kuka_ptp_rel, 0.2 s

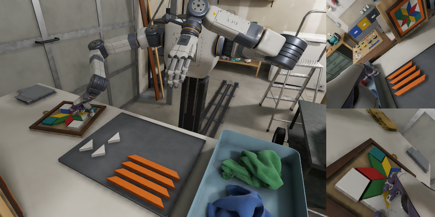R joints 60 61 -81 105 38 -93 119, 516 -405 26, 2 1 -100, 32 -95 0, 30, tips 16 16 107, 16 78 108, 6 43 73, -10 40 64, -21 39 57. L joints 102 38 -73 112 72 -98 70, 525 113 359, 0 0 -100, -100 0 0, 96, tips 15 12 123, 21 -106 124, 4 -106 125, -13 -107 122, -28 -104 102. Torso joints 685. Base. Camera 1102 347 608, -77 -37 -52, -45 89 3

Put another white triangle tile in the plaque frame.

R: PTP_REL {A1 0.76, A2 -0.12, A3 0.58, A4 0.40, A5 0.61, A6 -1.16, A7 -0.52}
R: GRIP(30.1)
R: SET_ring({ring_x 0.0, ring_y 0.0, ring_z 1.6})
R: SET_little({little_x -0.5, little_y -0.2, little_z 1.6})
